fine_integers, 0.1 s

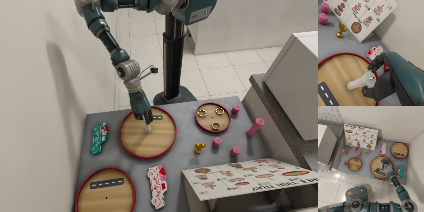R 396 -472 927, -1 1 -100, 99 -11 -1, 45, tips 15 17 124, 23 76 125, 7 77 126, -10 41 65, -21 39 59. Base. Camera 791 -610 1579, -51 27 -81, 50 87 -3
39558,-47166,92665,-23348,-20913,6,4454,1477,1696,12437,2322,7650,12536,667,7650,12553,-976,4070,6543,-2114,3930,5947,0,0,0

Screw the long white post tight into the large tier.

39565,-47291,92674,-21027,-23330,-72,4465,1458,1668,12436,2335,7662,12552,620,7663,12556,-978,4056,6506,-2098,3917,5922,4,2,5
